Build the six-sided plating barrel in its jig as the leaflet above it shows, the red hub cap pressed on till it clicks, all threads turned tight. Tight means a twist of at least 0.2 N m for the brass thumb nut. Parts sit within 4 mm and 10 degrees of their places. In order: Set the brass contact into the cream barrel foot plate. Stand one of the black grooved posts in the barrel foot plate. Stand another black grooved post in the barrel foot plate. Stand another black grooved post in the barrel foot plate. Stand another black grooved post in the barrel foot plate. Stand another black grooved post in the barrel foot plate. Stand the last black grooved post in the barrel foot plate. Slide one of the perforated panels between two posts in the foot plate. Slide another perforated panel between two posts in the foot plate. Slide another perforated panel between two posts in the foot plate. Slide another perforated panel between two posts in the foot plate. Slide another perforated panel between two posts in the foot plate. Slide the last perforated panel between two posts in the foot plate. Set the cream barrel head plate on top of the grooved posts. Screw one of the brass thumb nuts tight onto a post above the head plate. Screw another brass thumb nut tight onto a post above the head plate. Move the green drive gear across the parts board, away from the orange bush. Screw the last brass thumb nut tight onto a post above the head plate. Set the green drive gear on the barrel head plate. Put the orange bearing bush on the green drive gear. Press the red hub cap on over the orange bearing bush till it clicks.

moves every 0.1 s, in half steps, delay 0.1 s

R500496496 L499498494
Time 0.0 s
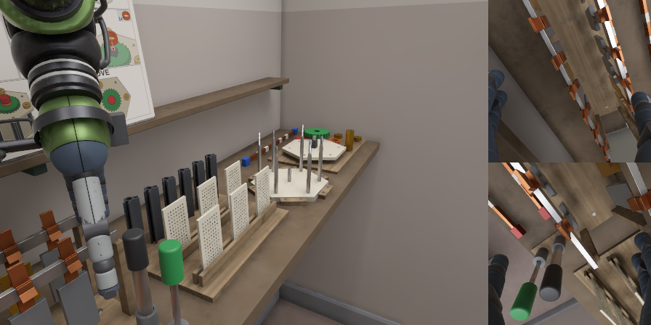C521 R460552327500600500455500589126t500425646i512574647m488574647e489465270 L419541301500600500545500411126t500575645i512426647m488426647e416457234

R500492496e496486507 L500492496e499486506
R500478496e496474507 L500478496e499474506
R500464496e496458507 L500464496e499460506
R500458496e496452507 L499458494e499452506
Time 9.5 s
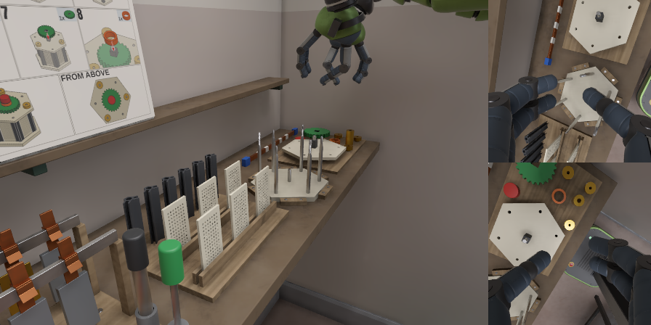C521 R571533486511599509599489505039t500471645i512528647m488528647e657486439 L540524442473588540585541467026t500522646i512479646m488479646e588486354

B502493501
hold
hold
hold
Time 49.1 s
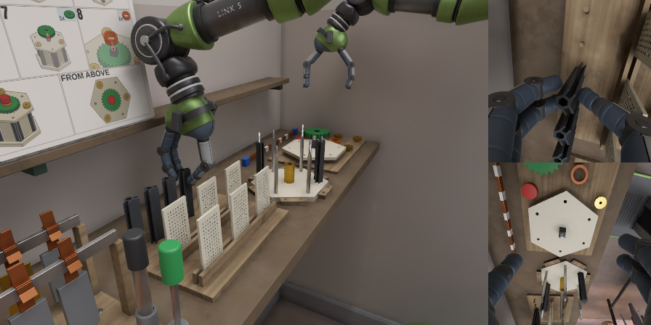C521 R559537493493598480594500466099t500441645i512558647m488557646e650486447 L471563394481598511585522452014t500517645i512484647m488486647e542470370

Lt500494500i500506500m500506500
Lt500496500i500506500m500506500
Lt500499499i500507499m500500499
Lt500496498i500503498m500503498
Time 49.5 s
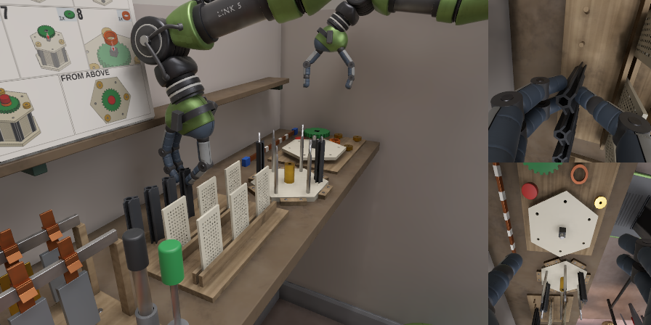C521 R559537493493598480594500466099t500441645i512558647m488557646e650486447 L471563394481598511585522452005t500513647i512490648m488491648e542470370

Lt500492497i500505498m500505498
Lt500489496i500506497m500508497
Lt500489496i500508497m500508497
L501492498m500509497
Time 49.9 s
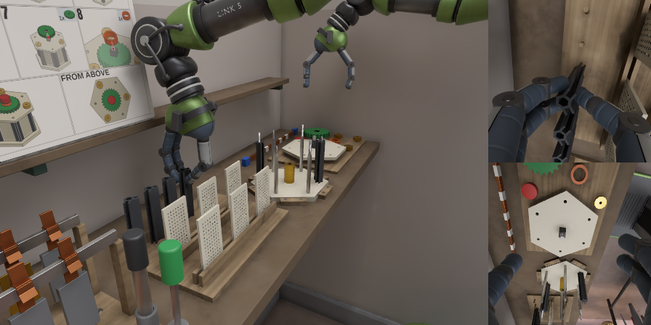C521 R559537493493598480594500466099t500441645i512558647m488557646e650486447 L471563394481598511585522452003t500511646i512490647m488491647e542470370

L503482499
L503472499
L502466501
L503468499
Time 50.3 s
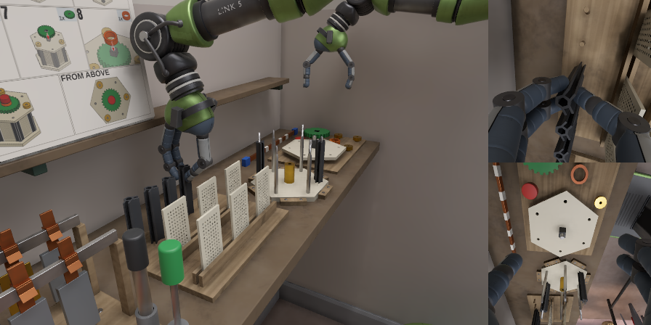C521 R559537493493598480594500466099t500441645i512558647m488557646e650486447 L471561394481598511585522452003t500511646i512491647m488491647e543471370

L503474499
L507482497
L511486493
L518480490
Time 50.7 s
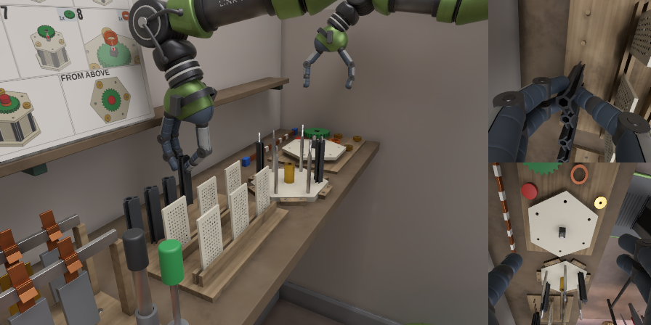C521 R559537493493598480594500466099t500441645i512558647m488557646e650486447 L472556394481598511585522452003t500511646i512491647m488491647e545472369

L519466488
L518448490501498503500
L513438494502494508500
L524434508508474517500
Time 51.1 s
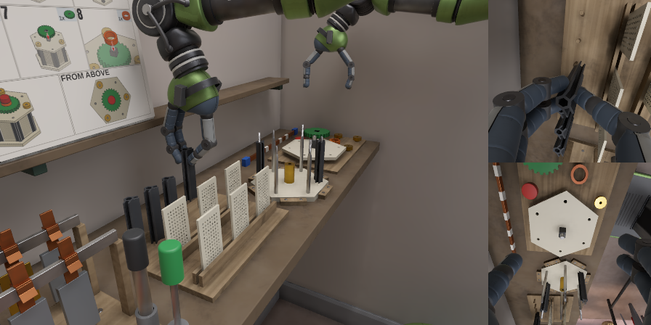C521 R559537493493598480594500466099t500441645i512558647m488557646e650486447 L474551392481597511585522452003t500511646i512491647m488491647e550475367

L548432525516438527500
L581434544521406523500
L607438562522388509500
L624442573518386490500
